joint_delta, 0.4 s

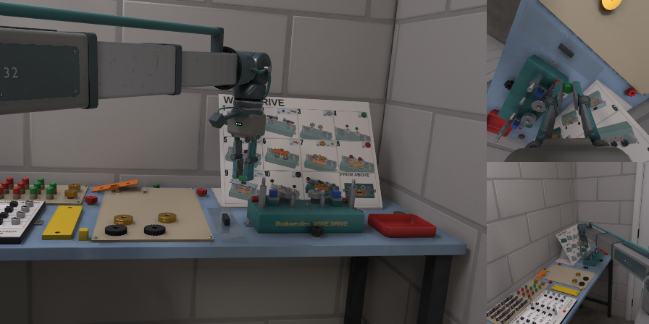R joints 42 92 164 166 0 -92 8, 638 -526 103, 0 0 -100, 77 64 0, 17. Torso joints 679. Base. Camera -416 -306 331, 96 -20 -19, -19 -98 6

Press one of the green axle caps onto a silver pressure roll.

R552501529529498501448484
